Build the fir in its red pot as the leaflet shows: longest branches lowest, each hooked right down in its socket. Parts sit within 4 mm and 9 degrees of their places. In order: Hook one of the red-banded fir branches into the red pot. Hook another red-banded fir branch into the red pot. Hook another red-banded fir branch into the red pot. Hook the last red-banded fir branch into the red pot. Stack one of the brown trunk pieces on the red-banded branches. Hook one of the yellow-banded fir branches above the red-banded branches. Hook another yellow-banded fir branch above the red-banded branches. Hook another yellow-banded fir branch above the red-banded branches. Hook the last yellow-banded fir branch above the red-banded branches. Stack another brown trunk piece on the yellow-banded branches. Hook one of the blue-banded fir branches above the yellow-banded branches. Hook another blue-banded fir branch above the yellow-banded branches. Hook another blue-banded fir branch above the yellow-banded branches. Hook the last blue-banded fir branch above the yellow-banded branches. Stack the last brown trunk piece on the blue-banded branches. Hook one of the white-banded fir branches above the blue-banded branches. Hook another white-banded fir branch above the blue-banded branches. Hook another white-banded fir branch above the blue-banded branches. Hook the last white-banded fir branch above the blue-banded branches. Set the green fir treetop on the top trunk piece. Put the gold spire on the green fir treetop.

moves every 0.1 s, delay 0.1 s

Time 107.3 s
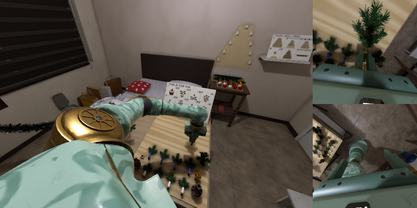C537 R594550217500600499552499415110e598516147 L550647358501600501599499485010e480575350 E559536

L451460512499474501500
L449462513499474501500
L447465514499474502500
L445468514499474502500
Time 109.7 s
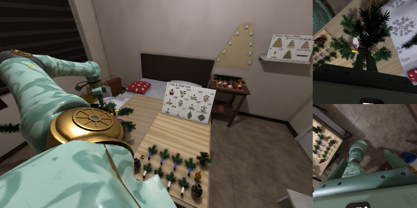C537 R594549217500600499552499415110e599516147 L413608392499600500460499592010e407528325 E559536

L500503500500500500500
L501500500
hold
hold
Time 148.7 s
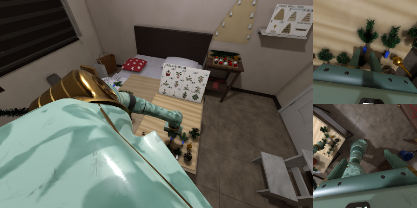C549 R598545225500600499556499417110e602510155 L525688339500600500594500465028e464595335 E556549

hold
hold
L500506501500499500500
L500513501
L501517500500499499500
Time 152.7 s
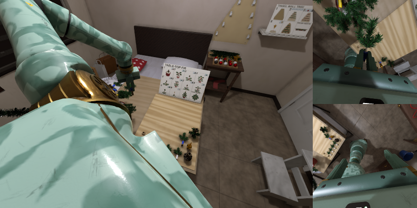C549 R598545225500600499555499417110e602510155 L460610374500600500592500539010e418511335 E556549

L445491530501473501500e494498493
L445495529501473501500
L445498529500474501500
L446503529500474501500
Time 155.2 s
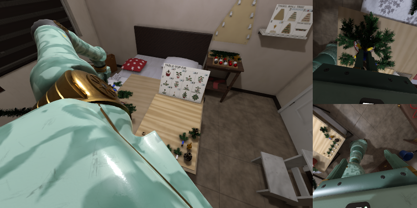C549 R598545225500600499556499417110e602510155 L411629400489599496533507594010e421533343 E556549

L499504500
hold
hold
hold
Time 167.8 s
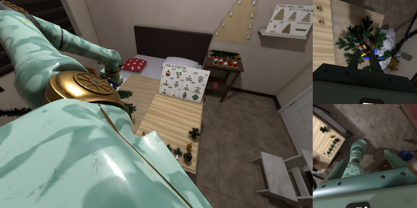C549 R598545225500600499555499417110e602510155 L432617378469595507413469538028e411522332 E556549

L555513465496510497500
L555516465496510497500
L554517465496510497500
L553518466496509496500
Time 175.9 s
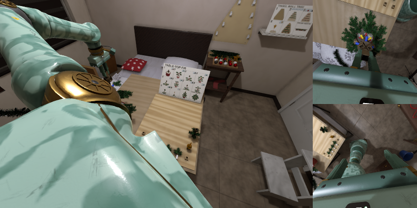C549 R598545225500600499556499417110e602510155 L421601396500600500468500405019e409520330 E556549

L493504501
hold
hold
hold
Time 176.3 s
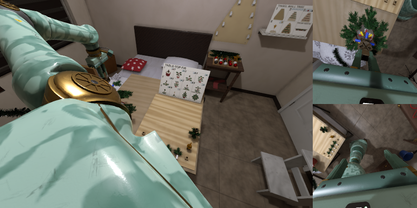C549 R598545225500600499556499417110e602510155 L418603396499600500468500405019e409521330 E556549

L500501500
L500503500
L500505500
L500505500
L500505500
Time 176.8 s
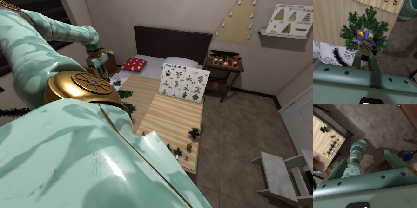C549 R598545225500600499556499417110e602510155 L418604396499600500468500405019e410521330 E556549

L500505499
L500505499
L500505500
L500505500
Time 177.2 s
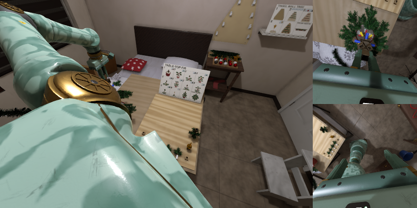C549 R598545225500600499556499417110e602510155 L418607396499600500468500405019e410522331 E556549

L500505500
L500505500
L499505500
L500505500
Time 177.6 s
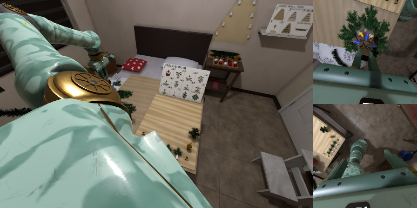C549 R598545225500600499556499417110e602510155 L418609396499600500468500405019e410523332 E556549

L500505500
L500505499
L500500500
hold
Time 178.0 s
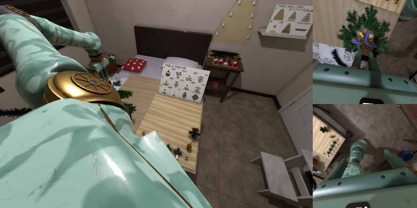C549 R598545225500600500556499417110e602510155 L418610397499600500468500405019e410524333 E556549

hold
hold
hold
hold
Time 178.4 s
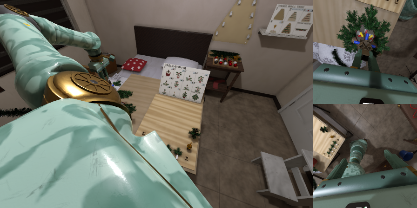C549 R598545225500600499555499417110e602510155 L418610396499600500468500405019e410523332 E556549

L500500500500500500515
hold
L499499500
hold
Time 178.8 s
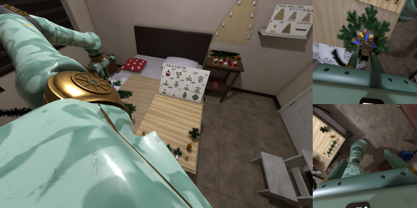C549 R598545225500600499556499417110e602510155 L418610396499600500468500405034e410523332 E556549

hold
hold
L500498500
L500492500
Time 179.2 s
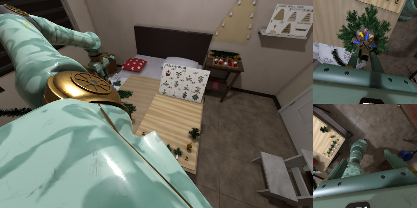C549 R598545225500600499556499417110e602510155 L418610396499600500468500405034e410523332 E556549

L501487499
L504484495
L509485489500499500500
L519496478500496500500
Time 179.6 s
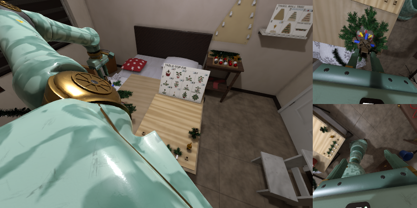C549 R598545225500600499555499417110e602510155 L419604395499600501468500405034e410521330 E556549

L529508467500492500500
L535519460499486500500
L537525458499480499494
L537529458499477499500
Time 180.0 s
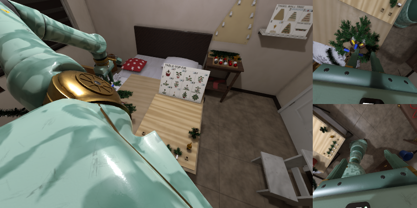C549 R598545225500600499555499417110e602510155 L432609381498600501483501401034e409514326 E556549

L536531458499476500500
L536533459499477500500e511505515
L535535460499477499500e510514518
L534536461499476499500e510521520
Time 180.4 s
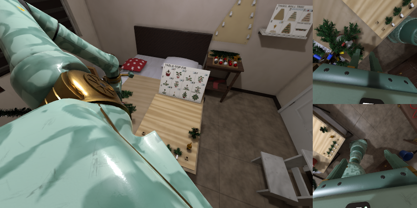C549 R598545225500600499555499417110e602510155 L447623364498600500517501402028e413513330 E556549

L533537462499476499500
L532539463500476500500
L531541465500476500500
L530543466500476500500
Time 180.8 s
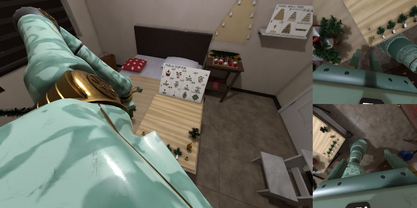C549 R598545225500600499556499417110e602510155 L462640348499600500550501414028e418525340 E556549

L529544468500476500500
L527546470500476500500
L524549472500476500500
L521551476500476500500
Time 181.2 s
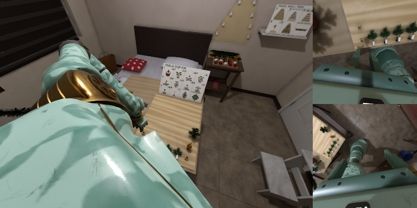C549 R598545225500600499556499417110e602510155 L474660335499600500577500436028e428547347 E556549

L518551479500477500500
L513547485500482499500
L508541490500487499500
L504529495500493500500
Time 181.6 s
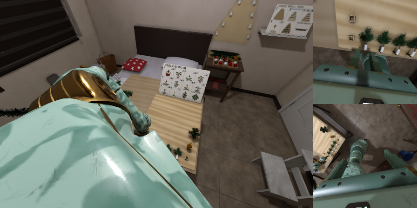C549 R598545225500600499556499417110e602510155 L481682327500600500592500462028e438569347 E556549

L502518498500497500500e509512497
L500508500
hold
hold
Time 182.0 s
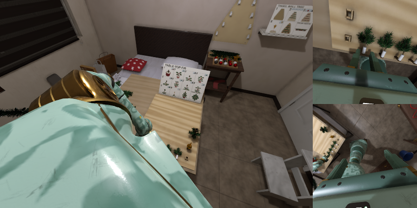C549 R598545225500600499556499417110e602510155 L481689326500600500594500466028e442576345 E556549

hold
L499506501
L499513501
L499517500
L500517500
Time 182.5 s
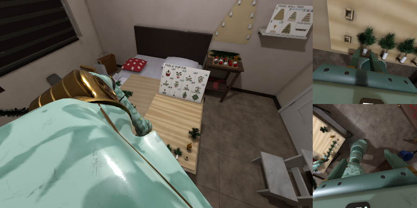C549 R598545225500600499556499417110e602510155 L481693327500600500594500466028e443578344 E556549

L500515500501499500500
L500512500
L499506500
L500501500
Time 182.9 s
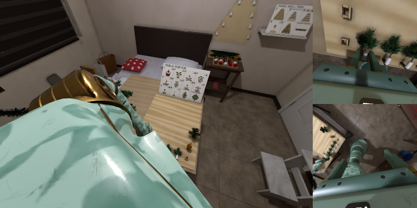C549 R598545225500600499555499417110e602510155 L481699327500600500594500467028e446582342 E556549

hold
L500500500500500500472
hold
hold
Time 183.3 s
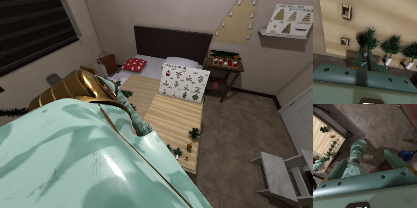C549 R598545225500600499556499417110e602510155 L481699327500600500594500467011e446583342 E556549

hold
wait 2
L500491500
L500481501
L499467502500501499500
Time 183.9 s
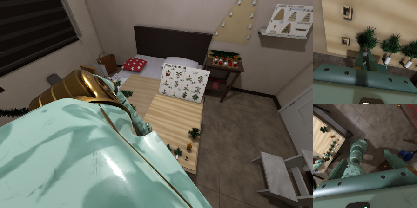C549 R598545225500600499556499417110e602510155 L481696327500600501594500467010e445582342 E556549

L496456504500503500500
L493447508499506500500
L491442512499508500500
L488441517500510500500
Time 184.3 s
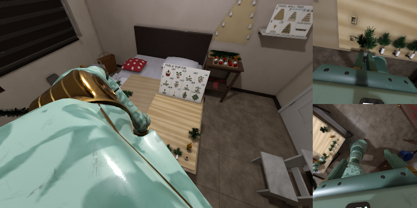C549 R598545225500600499555499417110e602510155 L479676330500600500592500461010e438569347 E556549

L485442520500511500500
L482444523500511500500
L480447526500511500500
L479449530500511499500
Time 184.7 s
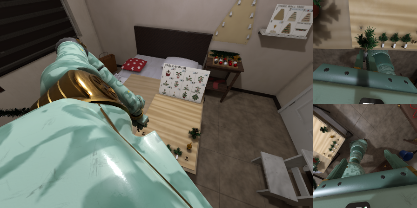C549 R598545225500600499556499417110e602510155 L473652338501600501585500447010e427545347 E556549

L477450533500511499500e476450478
L476452535500511500500
L475454536500511500500
L473456538500511500500
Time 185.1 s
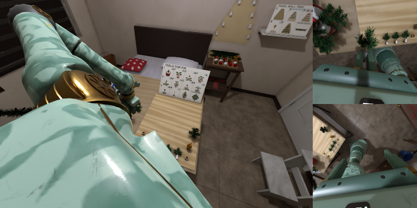C549 R598545225500600499555499417110e602510155 L463631352501600500575499434010e417524339 E556549

L472458540500511499500e487475477
L471460542501511499500e487485479
L470462542501511500500e490492484
L469464543501511500500
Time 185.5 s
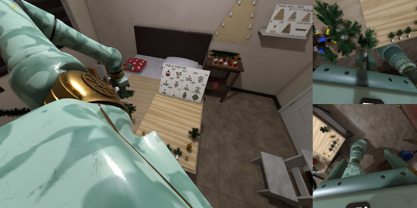C549 R598545225500600499556499417110e602510155 L451613369502600500564499423010e412512329 E556549

L469466545501511500500
L468469546501510500500
L468474546500510500500
L470483542501508500500
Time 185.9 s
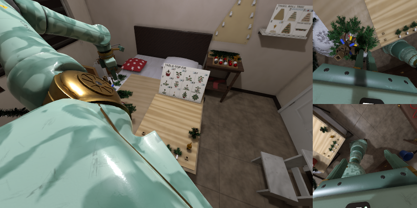C549 R598545225500600500555499417110e602510155 L437598388502600500551499414010e410513327 E556549

L474493536501506501500
L483502524
L492508512501501501500
L497507504
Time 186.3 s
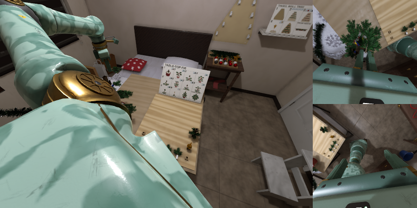C549 R598545225500600499556499417110e602510154 L428596400502600499544498410010e413519333 E556549

hold
hold
hold
L498507499
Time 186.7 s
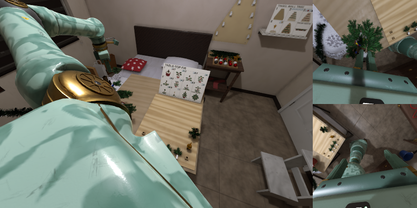C549 R598545225500600499555499417110e602510155 L427598401502600500544499410010e413520334 E556549

L497515499499500501500
L497522499499500502500
L497524499
L498520499
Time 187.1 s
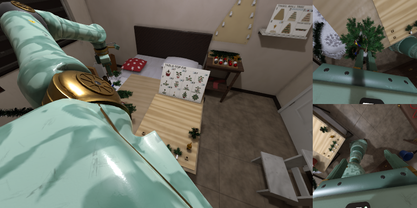C549 R598545225500600499556499417110e602510155 L426605401500600499544499410010e414522335 E556549

L499515499
L500512499
L500511500
L500510500
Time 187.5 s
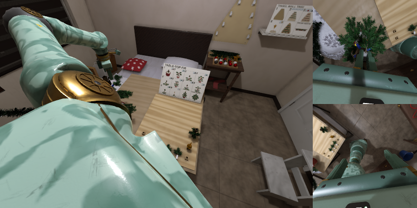C549 R598545225500600499555499417110e602510155 L426612401500600499544499410010e415525337 E556549

L500508500
L500504500
hold
L499501499
hold
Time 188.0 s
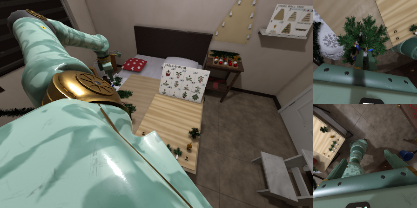C549 R598545225500600499555499417110e602510155 L426614401500600499544499410010e415526338 E556549

hold
hold
L500500500
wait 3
L499500500500500500518
hold
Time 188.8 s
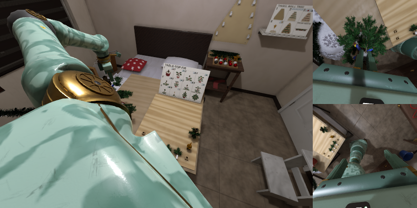C549 R598545225500600499555499417110e602510155 L426614401500600499544499410013e415526338 E556549

hold
L500500499
hold
L500495500
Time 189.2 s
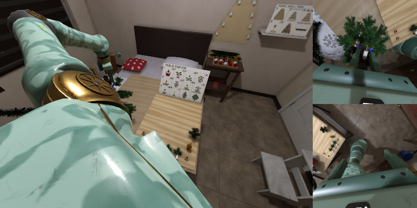C549 R598545225500600499556499417110e602510155 L426614400500600499544499410028e415526338 E556549

L500488500
L501479499
L503470497500499500500
L509471489500498500500
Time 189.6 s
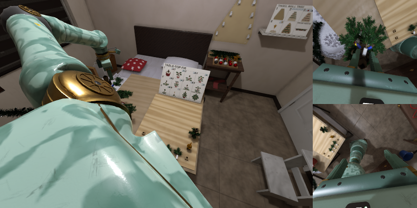C549 R598545225500600499555499417110e602510154 L426608400500600499544499410028e415524336 E556549

L518478479500497500500
L527494469500495500500
L534511462499493500500
L536525459499491499500
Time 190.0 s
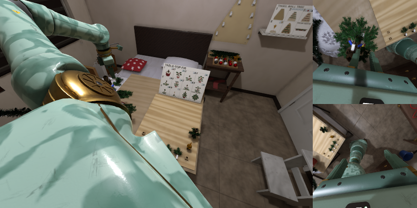C549 R598545225500600499555499417110e602510155 L435602391499600500549500413028e412516331 E556549

L536532459499490499500
L534536461499489499500
L533538462499489500500e508510513
L533539462499490500500e509516516
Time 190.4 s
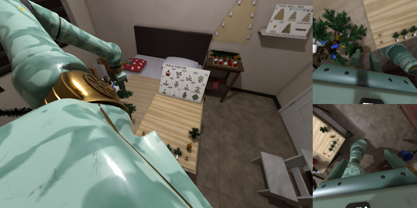C549 R598545225500600499555499417110e602510155 L450616374500600500562500422028e414514332 E556549

L532539463500490499500e511521518
L531540464500489499500
L531541465500489500500
L530542465499490500500
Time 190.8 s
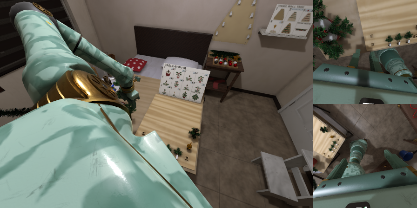C549 R598545225500600499556499417110e602510155 L464634359500600500573500432028e419523340 E556549

L530543466500489500500
L529543466500489500500
L529543467500489500500
L529543467500489500500
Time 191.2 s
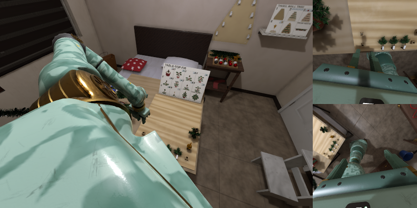C549 R598545225500600499556499417110e602510155 L477653344500600499583500444028e426542347 E556549

L529544468500490500500
L528544468500490500500
L527544469501489500500
L524541472501491500500e527545489
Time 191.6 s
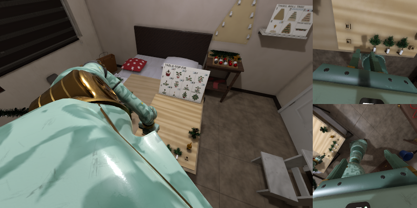C549 R598545225500600499555499417110e602510155 L489672330500600500591500458028e437566348 E556549

L521537476500494500500e525537488
L516528483500496499500
L509519489
L504509495
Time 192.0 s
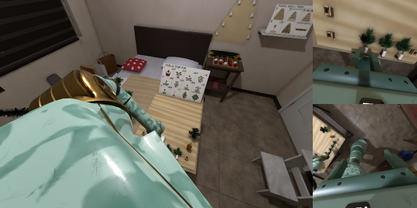C549 R598545225500600499556499417110e602510155 L497687321500600500594500466028e447582342 E556549

L501503498500500500500
hold
hold
L500506501
L500513501500499500500
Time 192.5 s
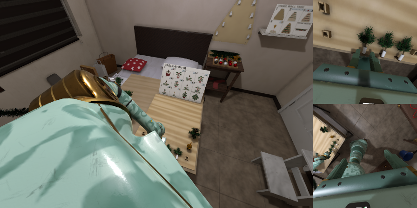C549 R598545225500600499556499417110e602510155 L498689321500600500594500466028e449585341 E556549

L500517500
L499518500
L500516500
L500512500
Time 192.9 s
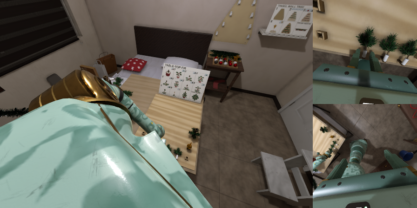C549 R598545225500600499555499417110e602510155 L498695321500600500594500467028e451588339 E556549

L500506500
hold
hold
L500500499500500500472
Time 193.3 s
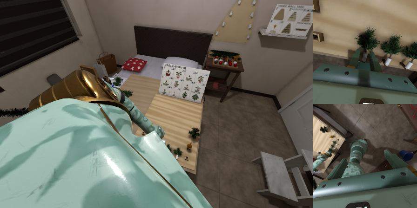C549 R598545225500600499555499417110e602510155 L498699321500600500594500467028e452590337 E556549

hold
hold
hold
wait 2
L499492500
